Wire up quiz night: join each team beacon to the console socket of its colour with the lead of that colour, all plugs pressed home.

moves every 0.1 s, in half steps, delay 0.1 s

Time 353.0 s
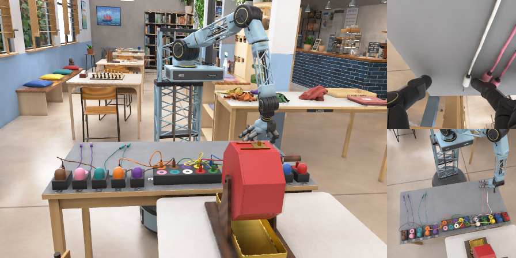C518 R611652654509590542401505511075t500450676i530625657m500548678r470624657e576485664

R523502498
R528500498m500498500
R530500499
R530500499m500497500
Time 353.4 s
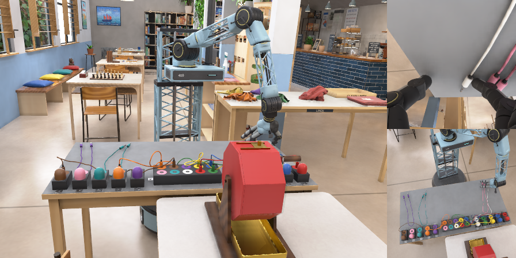C518 R616652654509590542401505511076t500450676i530625657m500549678r470624657e578486666

R528500498
hold
hold
R500500500
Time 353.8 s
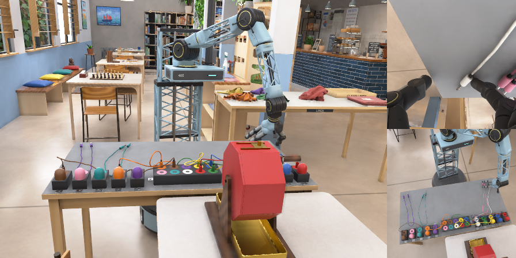C518 R621652653509591542401505511074t500450676i530625657m500547678r470624657e580487667

hold
hold
R490502499499500504500t500503497m500495495
R480506496499500510500t500507492m500492489
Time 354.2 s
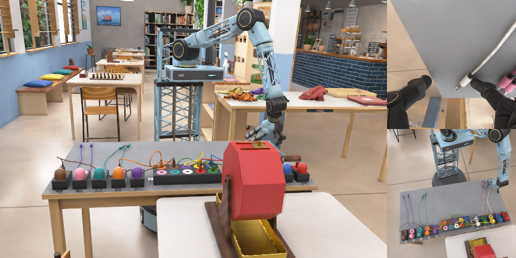C518 R621652653509591541401505511073t500450675i530625657m500547678r470624657e580487667

R479512500501500514500t500510487m500491485
R480518504502500513500t500511485m500491487
R482518508501500508500t500511489m500491493
R484514507m500490497
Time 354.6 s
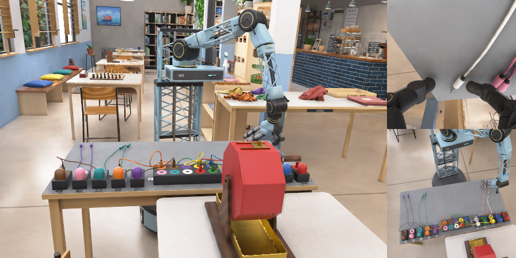C518 R617654654502591542401497511051t500460664i530625657m500535663r470624657e583490669

R485508505m500490500
R486506501t500502500m500495500
R489504501t500503501m500495500
R492502501t500505502
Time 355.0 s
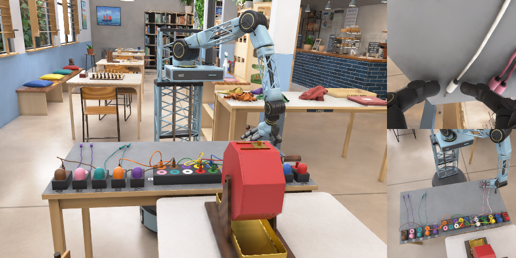C518 R613657654501591542401496511033t500468657i530625657m500524660r470624657e583491669

R493502502t500506501
hold
Rt500504500m500499500
Rt500500499m500497499
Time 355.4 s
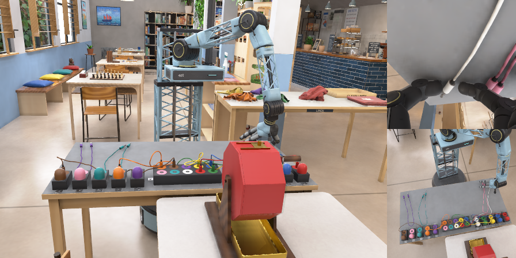C518 R612657655500591542401495511025t500474658i530625657m500522660r470624657e583491669

Rt500505497i500496504m500488495r500495504
Rt500511495i500493506m500481490r500493506
Rt500501501i500500501m500503501r500501499
R497502500501508498500t500499502m500506504
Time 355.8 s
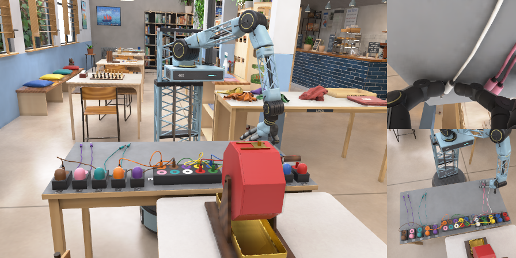C518 R612657655500591542401495511009t500478655i530624658m500511656r470621660e583491669

R493506499501520498500m500503504r500504497
R490508499501530498500t500501500i500494505m500495500r500497503
R493508499498534499500t500503499i500493506m500491497r500493506
R494508500500536500500t500504499m500492497r500493506
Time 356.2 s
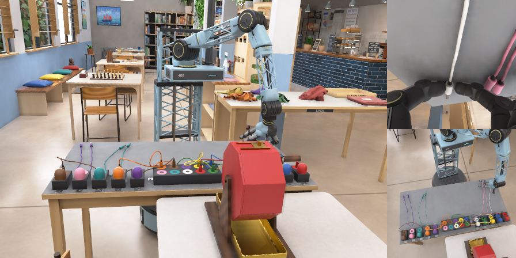C518 R611657655506591542403495525011t500479656i530625657m500513659r470622659e581489666

R499508502501536498500t500504500i500493506r500492506
R499508502500528497500i500493506r500492506
R497508500500516497500t500504500i500493506m500495498r500492506
Rm500494498r500492505
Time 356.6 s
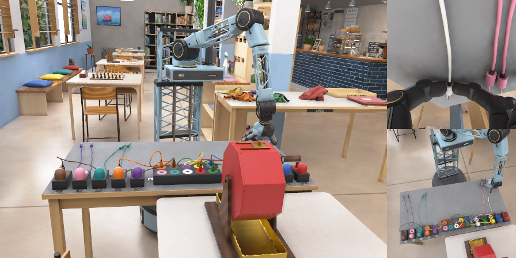C518 R611657654513591539410494543007t500480656i530624658m500511658r470614666e578488665

Rt500504499i500492506r500494504
Rm500493497
Rr500495502
R500506503r500497502
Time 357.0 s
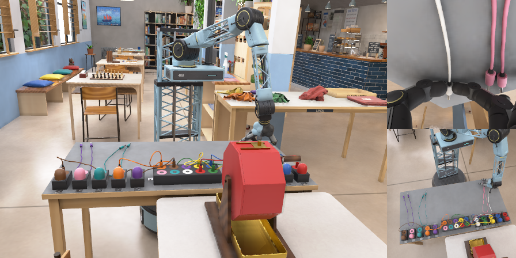C518 R611657654514591539411494545007t500480656i530623658m500511659r470606671e578488665

R500500503r500497502
R500490503r500496502
R500478503i500492506r500499500
R500470500t500505498i500492506m500493497
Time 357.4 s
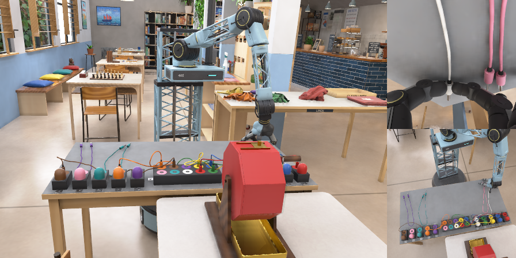C518 R611655655514591539411494545007t500480657i530617663m500510659r470600674e577486665

R498464499i500492505r500498501
R500472500i500492505
R500484500501500498500t500505498i500492505
Ri500493504
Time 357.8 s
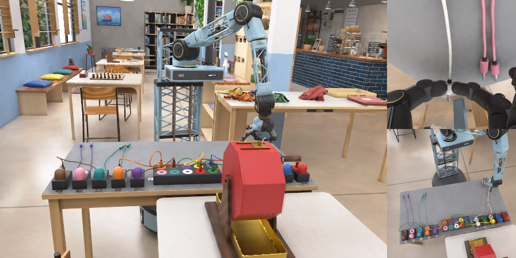C518 R611650655515591539411495545006t500481657i530609668m500510660r470599675e576481666

Ri500493504r500499500
Ri500494504
R497496497498500499500
R479484485493498499500i500494503r500497501
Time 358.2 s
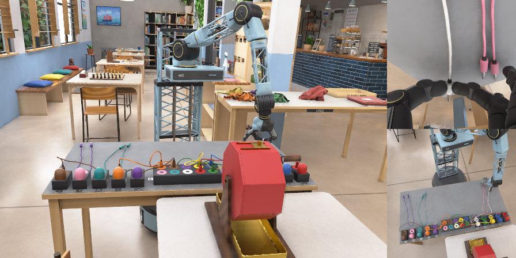C518 R611650655516591539411496545006t500481658i530601673m500510660r470598675e575481666

R456468468484498500500i500494503
R438454455479496500500
R429448447476496500500
R423448442472494502500
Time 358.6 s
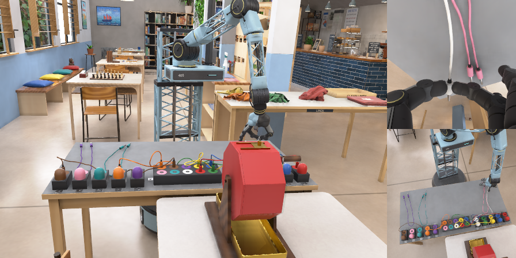C518 R602643648515594529410501544006t500481658i530595676m500510660r470595676e571473667

R417452440467494501500
R413458438463494503500
R410462436462492504500
R413462436462492504500
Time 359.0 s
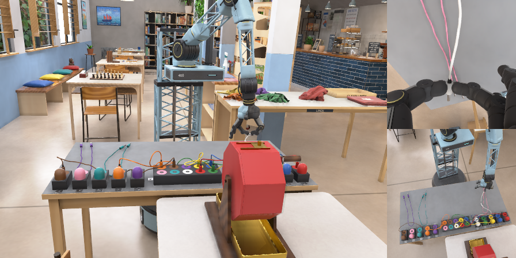C518 R585634635513599507408510539006t500481658i530595676m500510660r470595676e560460670

R416464438462492504500
R427470447468494504500
R441478458473496503500
R452482464478496505500
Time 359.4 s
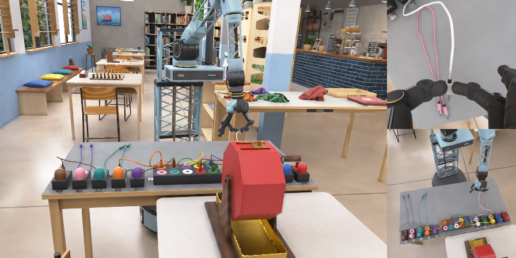C518 R567627622511598482406516530006t500481658i530595676m500510660r470595676e544450668

R450480463478496505500
R438474455472496505500e444484489
R424470445466494505500e432486484
R425472446468494507500e436490485
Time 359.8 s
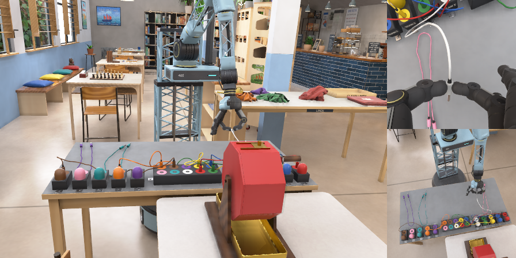C518 R554622613508593464404517524006t500481658i530595676m500510660r470595676e532446665

R437476454474496506500
R450480463478498505500
R455482467479498506500
R440478456474496506500
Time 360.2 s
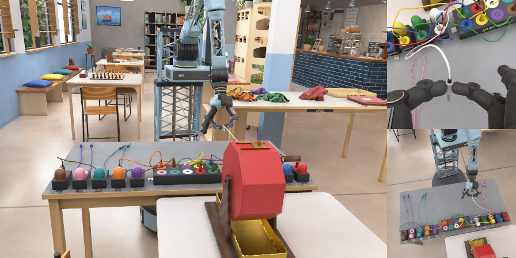C518 R543617604505586450403517518006t500481658i530595676m500510660r470595676e523446663

R426472445467496508500
R424472445467496508500
R434476451471496509500
R450482460478498507500e486512485
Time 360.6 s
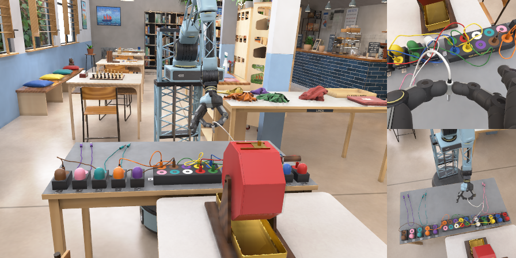C518 R530612594503575434402514512006t500481658i530595676m500510660r470595676e516446661

R458484463481498507500e492512485
R452482451478498507500e489518480
R442482429472498508500e482528469
R439486411471498509500
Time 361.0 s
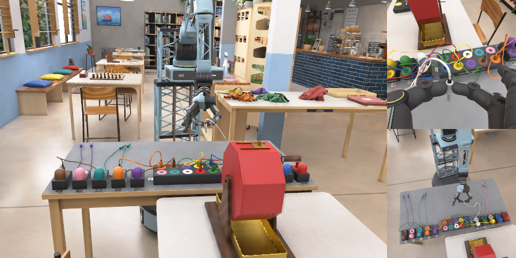C518 R518608583499563422401510508006t500481658i530595676m500510660r470595676e512450656

R446488401471498509500
R454490394474500509500
R459496391475500508500
R464512395477500509500
